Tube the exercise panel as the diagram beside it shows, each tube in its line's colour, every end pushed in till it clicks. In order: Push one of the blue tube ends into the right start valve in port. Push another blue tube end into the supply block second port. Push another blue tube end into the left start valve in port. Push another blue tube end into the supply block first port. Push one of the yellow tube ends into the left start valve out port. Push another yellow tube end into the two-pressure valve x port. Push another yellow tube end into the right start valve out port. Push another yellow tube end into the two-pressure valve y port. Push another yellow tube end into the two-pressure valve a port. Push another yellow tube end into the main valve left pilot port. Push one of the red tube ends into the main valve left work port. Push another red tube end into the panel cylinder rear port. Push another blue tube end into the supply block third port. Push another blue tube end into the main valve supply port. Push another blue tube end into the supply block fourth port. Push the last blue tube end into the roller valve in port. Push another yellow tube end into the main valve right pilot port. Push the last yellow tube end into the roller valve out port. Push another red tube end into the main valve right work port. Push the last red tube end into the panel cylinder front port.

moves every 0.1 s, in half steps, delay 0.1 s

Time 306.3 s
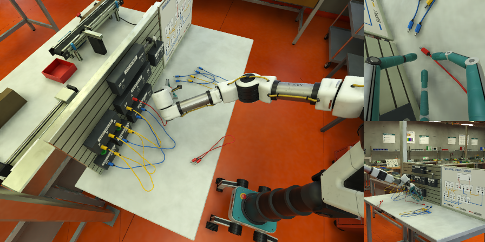C561 R483713421505570572496572430036t500476699i521512699m479512700e570643368

R501496498502498501500
hold
hold
R505504510t500505500i496498500m505497500
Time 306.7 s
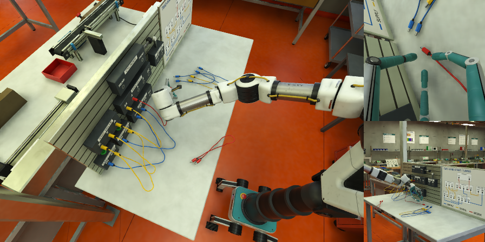C561 R483713422504569572496572431036t500476699i521512699m479512700e570643367

R511514524500498500500
R515526540t500505500i496498500
R516532546502496501500t500503499i497498499m504498499
R513534539t500508497i490494496m511494496
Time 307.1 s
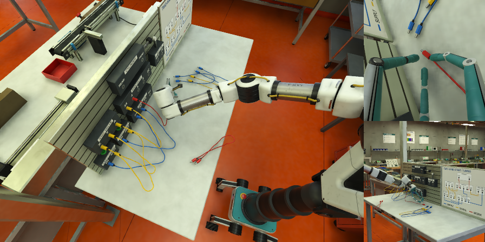C561 R484716426504569572497572431025t500482699i517510699m484510700e571644368

R511532528t500501500i499499500m502499500
R506524516t500497502i502501502m497502502
R503518507500498500500m494503502
hold
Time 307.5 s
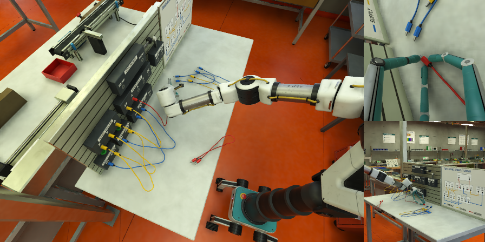C561 R485722431503569572498573431021t500483700i515508699m486508700e571646367

hold
Rm498502501
Ri501503501m497503501
hold
Ri501504501
Rt500505500i480490492m520490492
hold
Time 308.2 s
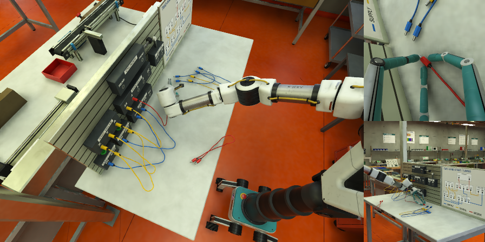C561 R485722432502569573498573431021t500482700i515507699m486507699e571646366

Ri483492493m517491493
Ri488501496m512500496
Ri488502497
hold
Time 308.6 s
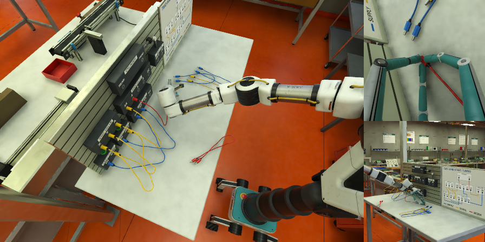C561 R485723432502569572498572431008t500487700i509500696m492500696e571646366

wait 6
R503498495
hold
hold
hold
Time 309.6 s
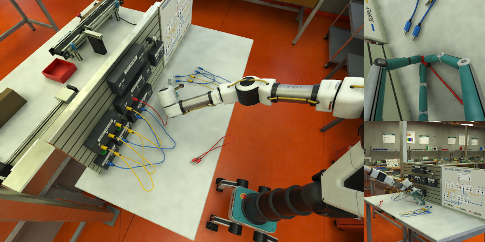C561 R485723432502569572498572431008t500487700i509501697m492501696e571646366

hold
Ri484495494m518493492
Ri479493491m520492491
Ri480493491m520493491
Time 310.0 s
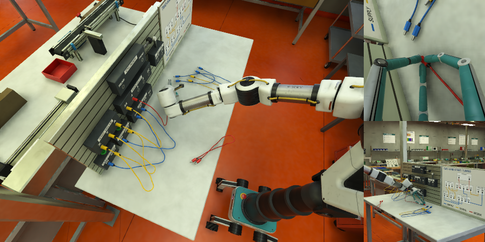C561 R485723432502569572498572431008t500487700i509500697m492501696e571646366

Rt500501499i480496491m520495491
Ri480497492m520496492
Rt500503498
Rt500504498
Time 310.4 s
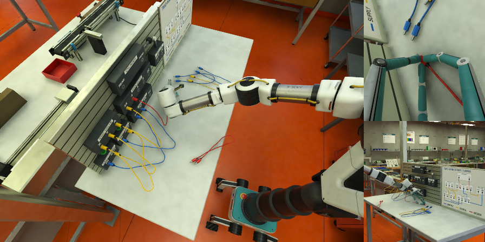C561 R485723432502569572498572431009t500486700i509498696m491499696e571646366

hold
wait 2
R504480493
R507460485500496500500e519486538
R518434471500492500500e542480572
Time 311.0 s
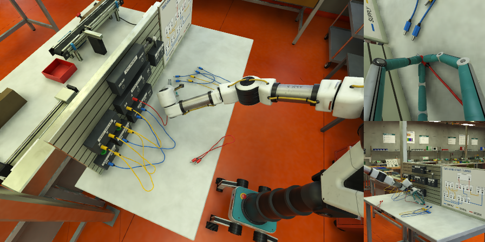C561 R485722431502569572498572431007t500488698i509498696m491499696e571646366

R534414458500488500500
R547394437500480500500
R551380419500472500500
R534374401500462500500
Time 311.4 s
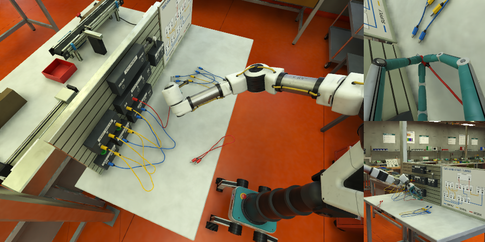C561 R490708424495569572504572431007t500488698i509498696m491499696e581643381

R513374390500454500500
R487380383501446498500
R472382380501440498500
R465384380501438498500
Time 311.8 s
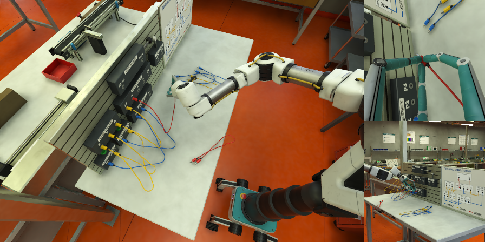C561 R490687405475569568522573435007t500488698i509498696m491499696e591638392

R464386382500438500500e499450521
R464386382500438500500
R463386384498438499500
R461388385498438499500
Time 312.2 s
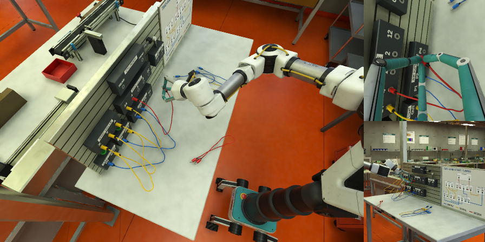C561 R482668385453569555544573448007t500488698i509498696m491499696e591630395

R454388390500440500500
R435390404500442500500
R415398425500448500500
R403422459500462500500
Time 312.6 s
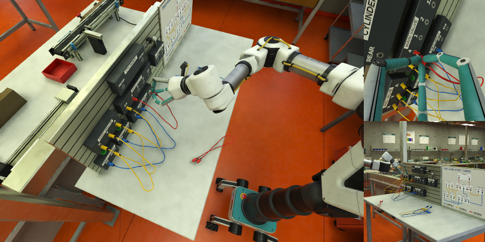C561 R472650366437569536560572466007t500488698i509498696m491499696e587622395

R405452489499476502500
R424478508
R446490513
R471494508
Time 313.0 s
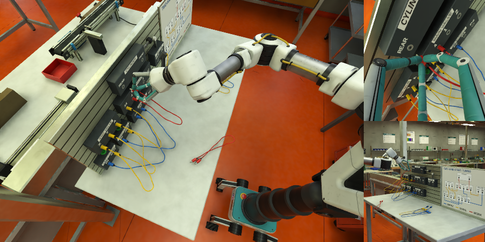C561 R456642364433569527565572475007t500488698i509498696m491499696e580616391

hold
hold
hold
hold
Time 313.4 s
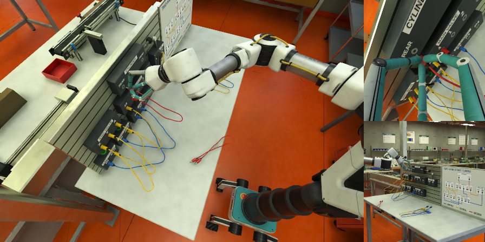C561 R453642365433569526564572475007t500488698i509498696m491499696e578615390

hold
R493498500499502494500
R485498502496502491500
R479498503
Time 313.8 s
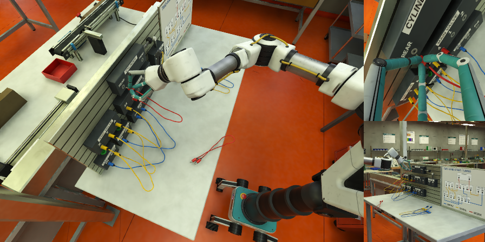C561 R453642365434570526565571474007t500488698i509498696m491499696e578615390

R481498504
R489498502
hold
R499496497
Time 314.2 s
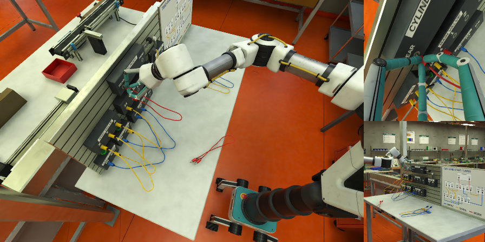C561 R450642367436572526567569473007t500488698i509499696m491499696e575613387

hold
hold
hold
hold
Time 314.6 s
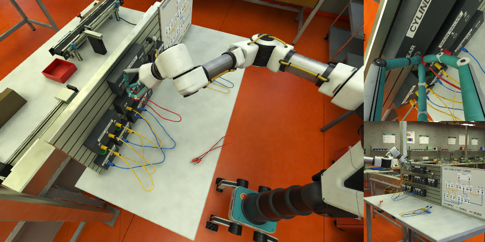C561 R449642367436572526567569473007t500488698i509499696m491499696e575613387

hold
R497496498
R493494500
R489494502
R488494504
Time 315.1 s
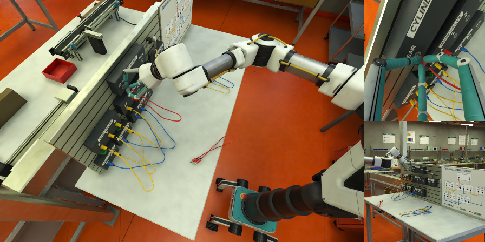C561 R449642367436572526567569473007t500488698i509499696m491499696e575613387

R489496502
hold
hold
Rt500495503
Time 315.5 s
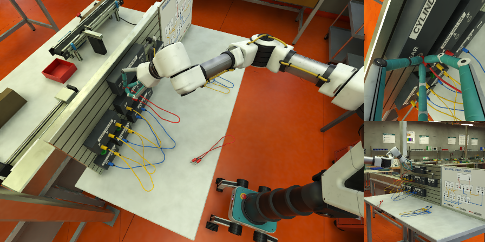C561 R448642367436572526567569473006t500489698i509501696m491500696e574613386

Rt500493505
Rt500494504
Rt500501500
R497498501501502503500t500502498i490497496m510497496
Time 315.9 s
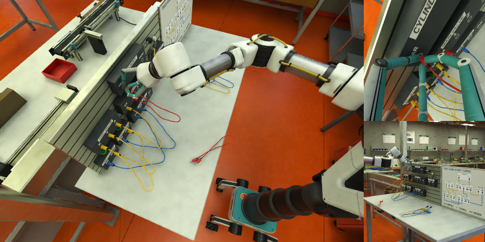C561 R448642367436572526567569473011t500483702i509501696m491500696e574613386

R501500498503502507500t500501499i500500501m500500501
R506504499509502520500t500498500i501500500m499500500
R508512498516500538500t500497500i501501500m499501500
R514518497523500557500t500497500i502501499m498501499
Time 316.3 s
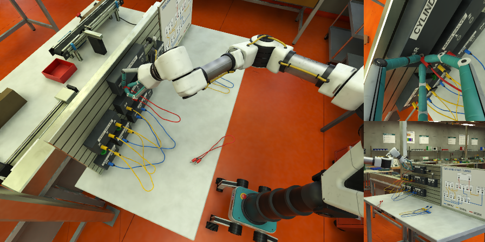C561 R447642367432567528562574474012t500483701i510501697m490500697e575614387

R515522495529498570500t500497500i502502500m498502500
R514524492529498573500m498502500
R513524491526498567500i499500500
R511518490520498551500m500503500
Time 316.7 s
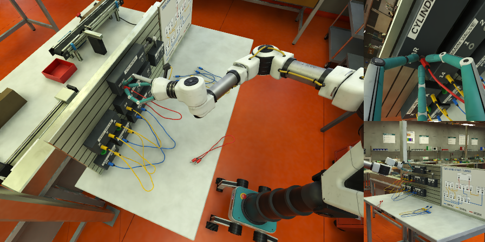C561 R448643368413532536530595488017t500480701i512503696m487500696e585628391

R507510493
hold
Rm501500500
R502498497501500503500m501499500
